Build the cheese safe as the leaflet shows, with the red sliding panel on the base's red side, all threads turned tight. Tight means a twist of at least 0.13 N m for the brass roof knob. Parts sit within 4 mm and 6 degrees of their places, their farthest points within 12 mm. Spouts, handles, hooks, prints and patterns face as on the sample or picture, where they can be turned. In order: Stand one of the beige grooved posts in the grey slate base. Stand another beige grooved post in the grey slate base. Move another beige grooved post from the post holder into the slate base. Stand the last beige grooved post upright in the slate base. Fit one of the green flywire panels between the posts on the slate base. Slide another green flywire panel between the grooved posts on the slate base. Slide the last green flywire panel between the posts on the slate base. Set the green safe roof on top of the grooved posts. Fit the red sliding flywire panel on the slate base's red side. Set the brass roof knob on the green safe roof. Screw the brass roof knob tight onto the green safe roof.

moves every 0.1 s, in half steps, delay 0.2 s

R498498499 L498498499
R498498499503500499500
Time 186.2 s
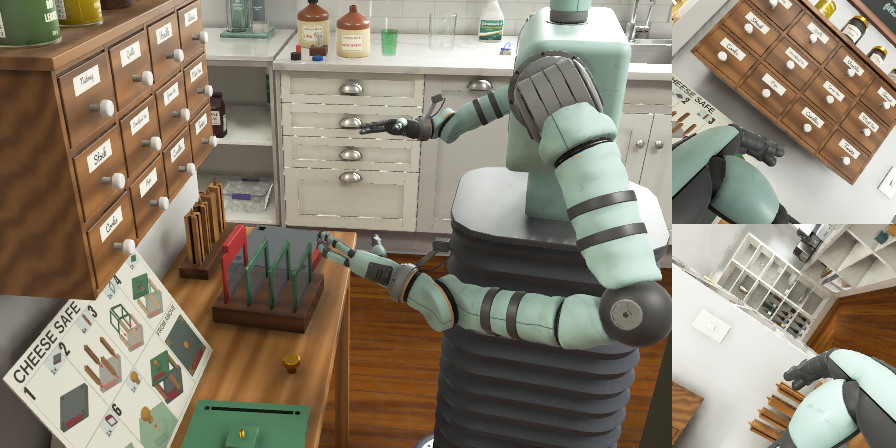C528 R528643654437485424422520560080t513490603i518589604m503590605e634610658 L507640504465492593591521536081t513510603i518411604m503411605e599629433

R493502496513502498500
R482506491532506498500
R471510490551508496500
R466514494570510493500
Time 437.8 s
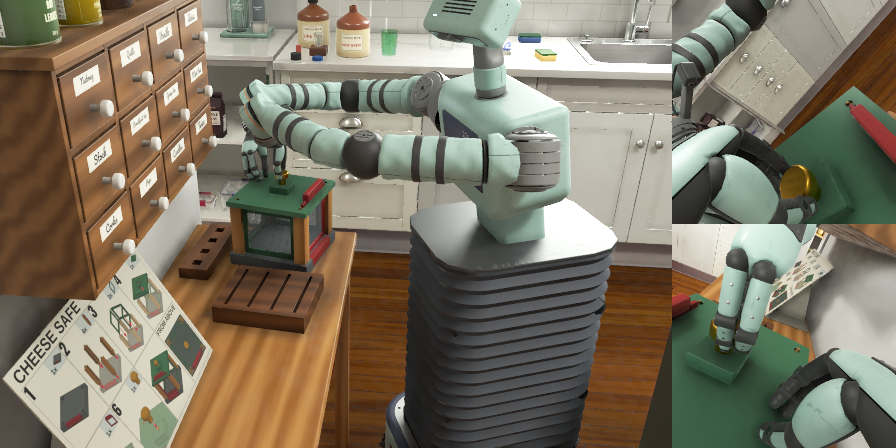C528 R455667638529594483452499412014t512526605i518552605m504552605e513636705 L467659622500600501487501401022t519477604i516439605m503447604e516620552

hold
R501500498 Lt494465482
Rm500504502
Lt498473489i502524492m501506498
Rm500504501 Lt497490497i501508498m500502499
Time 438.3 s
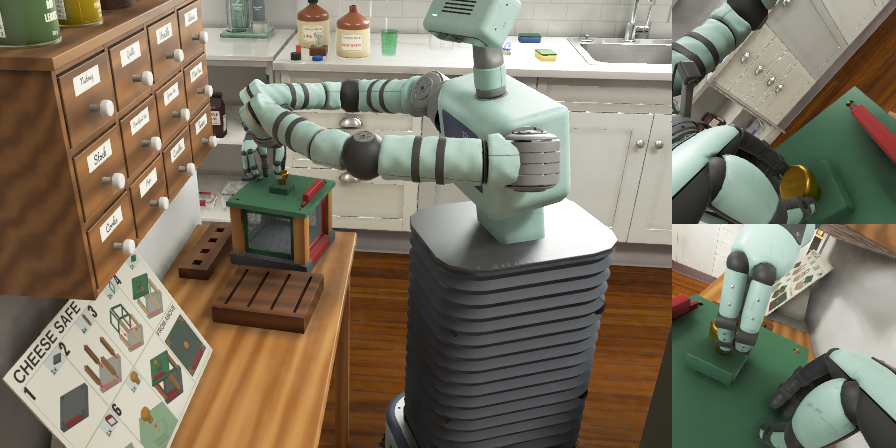C528 R455667638529594483452499412014t512526605i518552605m503554607e513636705 L467659622500600500488500401022t519478604i516439605m503447604e516620551

Rm500503501 Lt500501500i499500500m500499500
Lt499501500i499499500
Rm500503501 Lt499501500i499498500m500498500
Rm500503500 Lt499502500i500498500m500497500
Rm500502500 Lt498506500i500495500m500493500
Lt496508500i502495500m501491501
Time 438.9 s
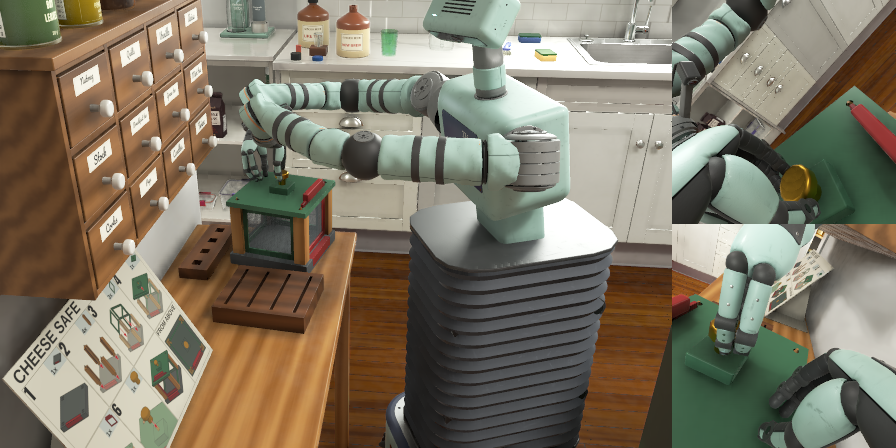C528 R455667638529594483452499412014t512526605i518552605m503554606e513636705 L467660622500600500487500401027t519480604i515437605m503445604e516620551

L504496498t495505500i502497500
Lt496502500i502501500
Rm500501500 Li501503500m500499500
Lt499499500i501503500
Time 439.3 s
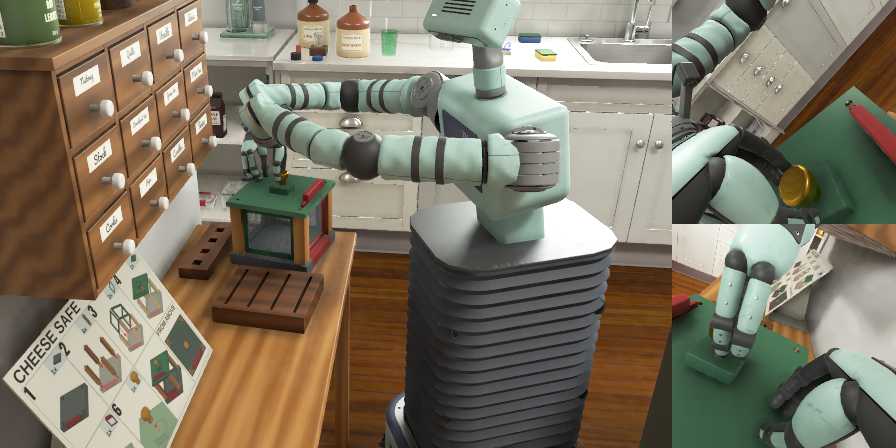C528 R455667638529594483452499412014t512526605i518552605m503554606e513636705 L467659622500600500487500401040t515487604i517432606m503436605e516620551

Lt499499500
Rm500500501
hold
Rm500499501
hold
hold
Rm500499500 L505496499
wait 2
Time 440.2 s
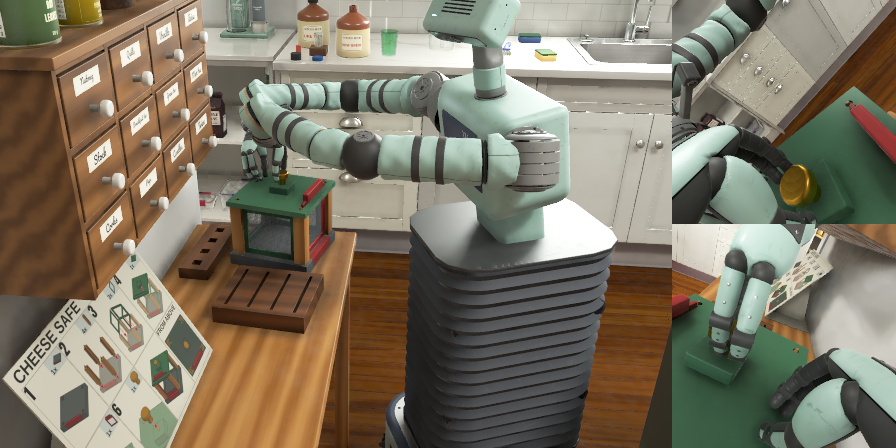C528 R455667638529594483452499412014t512526605i518552605m504553606e513636705 L467659622500600500487500401038t513486604i518435606m503436605e516620551

Rm499499499
hold
R503496499 Lt500504500i500496499m500496500
R501490498499500502500 Li500496499
R500486496m501500500 L507492497500502500500i500497500
R502486497 L507484497
R503486499 L506476494501500503500
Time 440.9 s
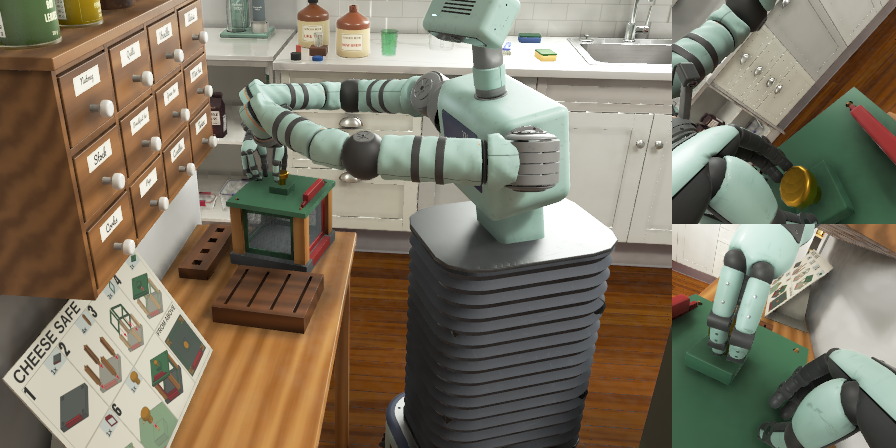C528 R455666638529594482452498412013t512526605i518552605m503552605e513636705 L468659622500600500487500401044t513489604i518432605m503432605e516620551

R503484499 L508466484503500507500
R502480501500500504500 L513462466506500513500
R502476508503500511500 L519464444511500521500
R501474517506500517500 L524470428514500527500
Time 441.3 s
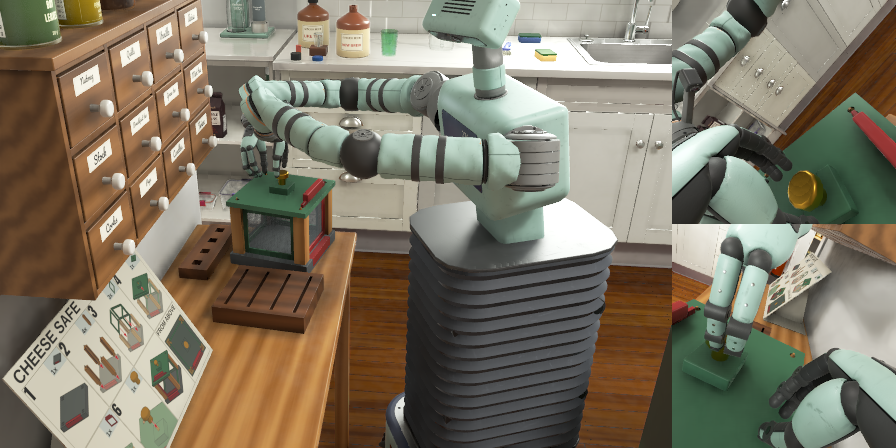C528 R455664638528594482452498412013t512526605i518552605m504552605e513634705 L468654620496600502486501401045t513489604i518432605m503432605e515618542

R498474527509502524500 L528478421515500530500
R497476536511502532500 L526486429515500525500
R496480542512500538500 L520492451510500518500
R496482546511502539500 L512498472506502510500e512508465
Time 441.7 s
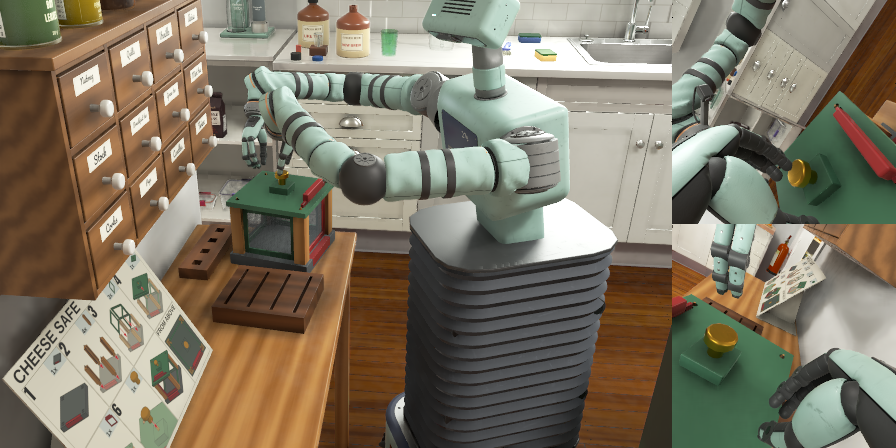C528 R453659643513598487452495413013t512526605i518552605m504552605e518630710 L472648605476596512486509401045t513489604i518432605m503432605e517623516

R496484546511502539500 Le505502487
R496484542512502538500 L504498498500500500500
R496486535511502532500
R498488527509500524500 L501496498
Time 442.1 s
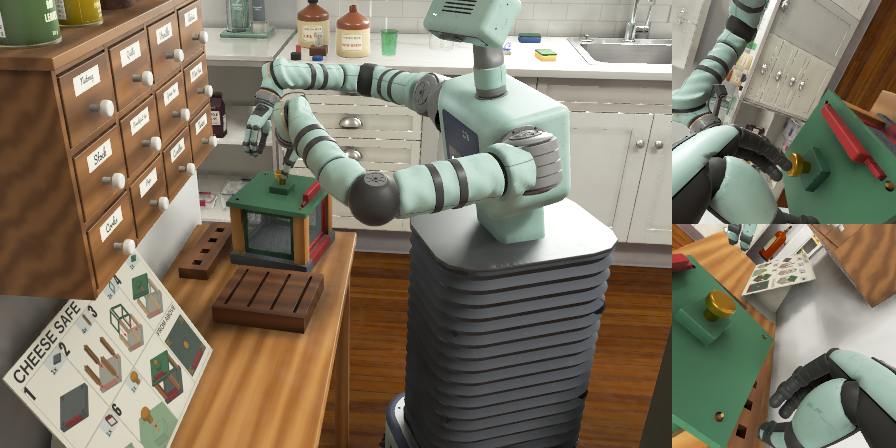C528 R451656654483598496453488412013t512526605i518552605m504552605e529627717 L474648601469594516485512402045t513489604i518432605m503432605e519624511

R500492519506500517500
R501494510503502511500
hold
hold
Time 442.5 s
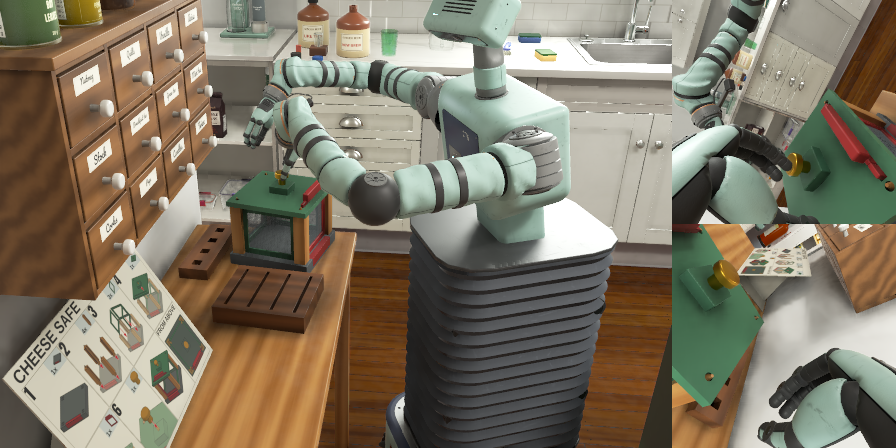C528 R449654659466594501455485412013t512526605i518552605m504552605e534627719 L474648600470594516485511402045t513489604i518432605m503432605e519624511

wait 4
L501496498
hold
hold
hold
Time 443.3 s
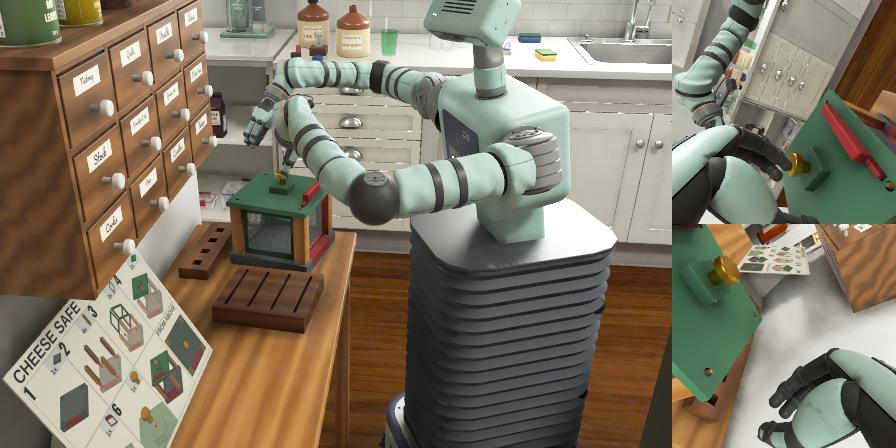C528 R449654660466594502455485412013t512526605i518552605m504552605e534627719 L473648600470594516485511402045t513489604i518432605m503432605e519624511

hold
hold
hold
hold
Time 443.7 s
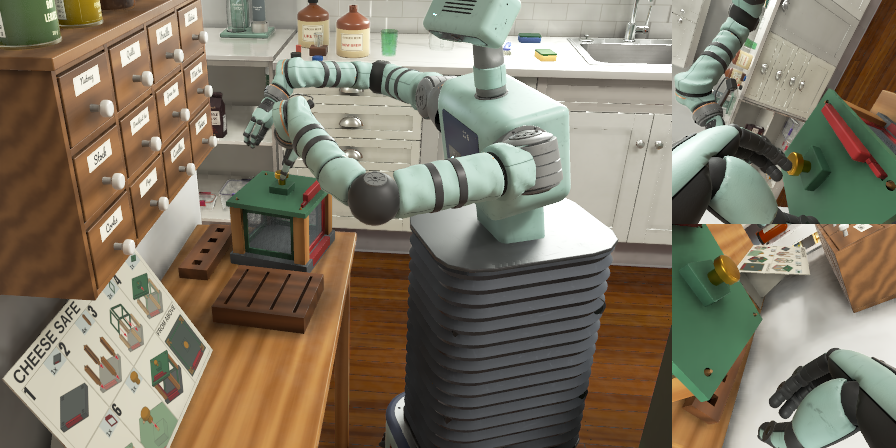C528 R449654660466594502455485412013t512526605i518552605m504552605e534627719 L473648601470594516485511402045t513489604i518432605m503432605e519624511

hold
hold
hold
hold
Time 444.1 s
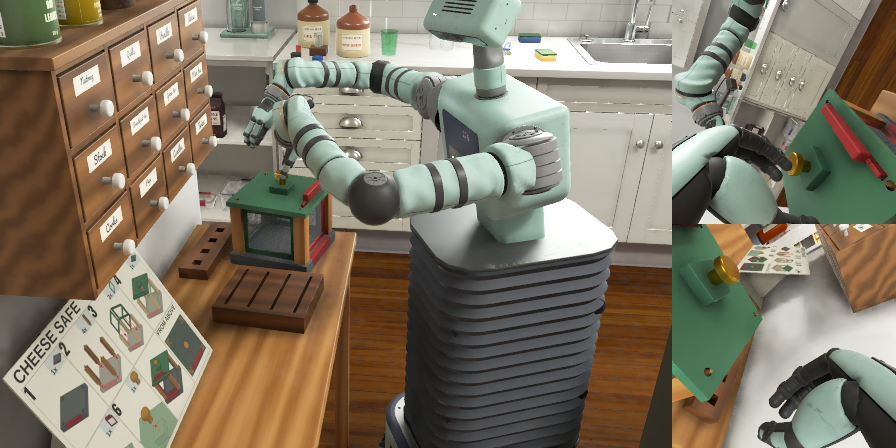C528 R449654660466594502455485412013t512526605i518552605m504552605e534627719 L473648601470594516485511402045t513489604i518432605m503432605e519624511

done
